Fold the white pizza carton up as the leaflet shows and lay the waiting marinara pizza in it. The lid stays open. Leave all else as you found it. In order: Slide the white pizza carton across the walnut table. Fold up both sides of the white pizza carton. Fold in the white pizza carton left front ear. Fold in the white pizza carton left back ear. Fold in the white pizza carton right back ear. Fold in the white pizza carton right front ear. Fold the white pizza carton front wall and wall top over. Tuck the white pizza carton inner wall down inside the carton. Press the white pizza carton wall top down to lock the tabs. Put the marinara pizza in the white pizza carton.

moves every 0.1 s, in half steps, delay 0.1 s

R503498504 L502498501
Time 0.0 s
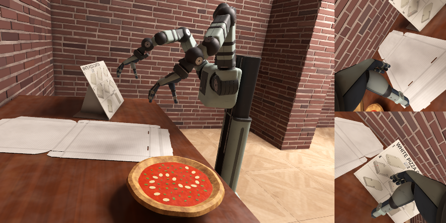C517 R448545553499600500400499492081t513490603i518589604m503590605r489590602e521483605 L501553462500600501600499507080t513510603i518411604m503410605r489410602e559467508

R501494503 L502494501
R502484501e499488497 L503484504e498486499
R504472502e498472499 L503470504e496470498
R504460502e498462499 L504458502e496460498
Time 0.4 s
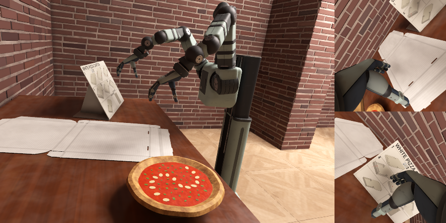C517 R448543553499600500400499492081t513490603i518589604m503590605r489590602e521482605 L501551462501600501600499507080t513510603i518411604m503410605r489410602e559465508

R503450504e499460497 L504450502e499458502
R501446503e502458496 L501446503e501458503
R501454503e499460497 L501454503e498460499
R504458502e498462499 L501456503e498460499
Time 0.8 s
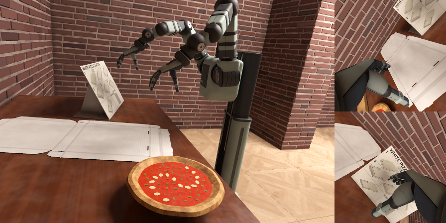C517 R448532553499600500400499492081t513490603i518589604m503590605r489590602e521473605 L501540462501600501600499507080t513510603i518411604m503410605r489410602e560456509

R504458502e498462499 L502458501e498460499
R501458503e498462499 L502458501e496460498
R503460504e496462498 L504460502e496460498
R504462502e498462499 L503460504e496460498
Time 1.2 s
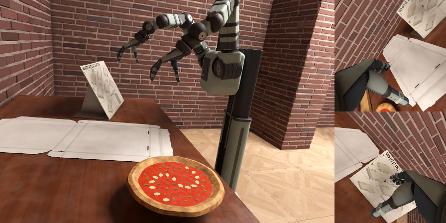C517 R448523553499600500400499492081t513490603i518589604m503590605r489590602e521463605 L501531462501600501600499507080t513510603i518411604m503410605r489410602e560447509

R504460502e499462497 L503460504e496460498
R501458503e499462497 L501458503e496460498
R501462503e496462498 L502462501e496460495
R504472502e493466501 L504472502e492464493
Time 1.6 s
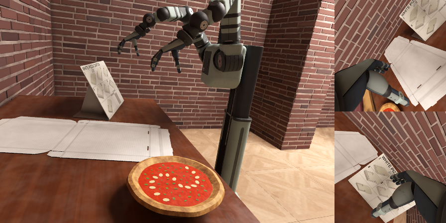C517 R448514553499600500400499492081t513490603i518589604m503590605r489590602e521454605 L501522462501600501600499507080t513510603i518411604m503410605r489410602e560438509

R504486502e496482500 L503486504e493480496
hold
hold
L502496501
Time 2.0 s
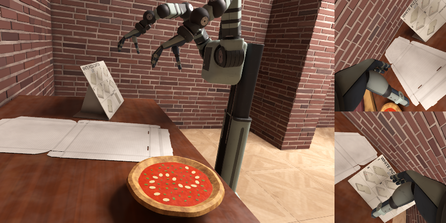C517 R449512553499600500400499492081t513490603i518589604m503590605r489590602e521450605 L501520462501600501600499507080t513510603i518411604m503410605r489410602e559433508

hold
hold
B499504502
B497512506
B495522511
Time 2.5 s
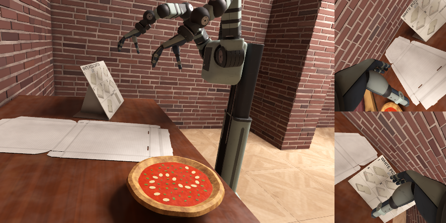C517 R449512552499600499400499491081t513490603i518589604m503590605r489590602e521450604 L501519461501600500600499508080t513510603i518411604m503410605r489410602e559433507

B492531516
B489540521
B487547524
B486551526
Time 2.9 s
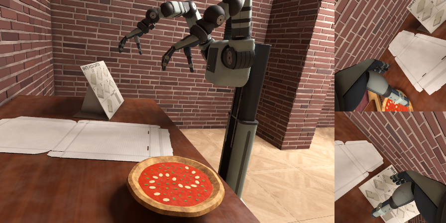C517 R455512529499600499401499486081t513490603i518589604m503590605r489590602e524450588 L513519442501600500599499513080t513510603i518411604m503410605r489410602e567433493

B486553527
B486554528
B486552527
B487548525
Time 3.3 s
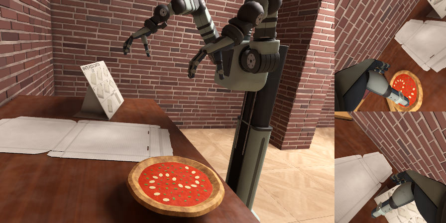C517 R468512495499600500403499478081t513490603i518589604m503590605r489590602e531450560 L533520412500600501598499522080t513510603i518411604m503410605r489410602e582433469

B489543522
B491536518
B493527514
B496516509
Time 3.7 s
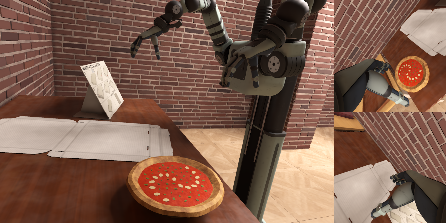C517 R480511469499600500404499471081t513490603i518589604m503590605r489590602e539449538 L550520391500600501596499528080t513510603i518411604m503410605r489410602e596433450

B499506503
hold
hold
hold
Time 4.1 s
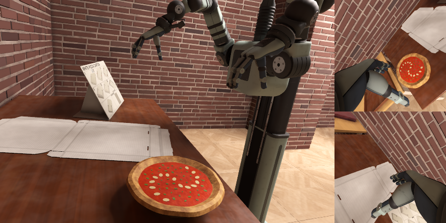C517 R481512467500600499404499471081t513490603i518589604m503590605r489590602e541450533 L552519390501600501596499529080t513510603i518411604m503410605r489410602e599433447

hold
hold
hold
hold
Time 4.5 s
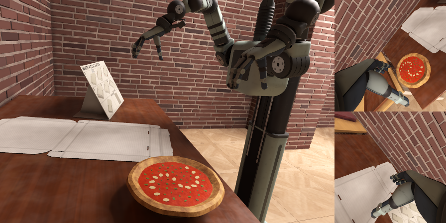C517 R482512466499600500404499471081t513490603i518589604m503590605r489590602e541450532 L552520388500600501596499529080t513510603i518411604m503410605r489410602e599433446

hold
hold
hold
Li499500500m500506500r500501500
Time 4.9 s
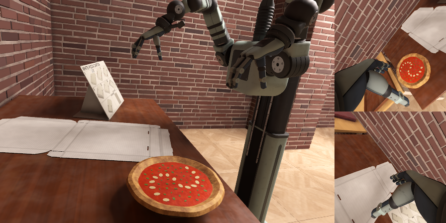C517 R481512467499600499404499471081t513490603i518589604m503590605r489590602e541450532 L552519389500600501596499529080t513510603i518411604m503410605r489410602e599433446

Li498500500m500528495r500517501
Li496500500m501547477r501544490
Li496500500m502543464r502553464
Lm503523467r502536457
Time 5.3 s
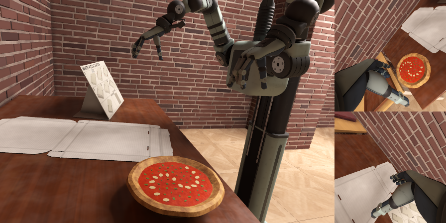C517 R482512466499600500404499471081t513490603i518589604m503590605r489590602e541450532 L552520389500600501596499529067t513510603i515411604m503450592r490443598e599433446

Lr501512466
Lm500502493
Lm500500495r500499494
Lr500500498
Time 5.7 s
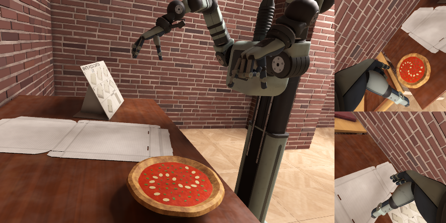C517 R482512466499600500404499471081t513490603i518589604m503590605r489590602e541450532 L552519389500600501596499529060t513511603i513412604m505464565r491466557e599433446

Ri499500500m500494500r500499500 Lm500500498
Ri497500500m500472495r500483501
Ri496500500m501453477r501456489
Ri496500500m502457464r502447464
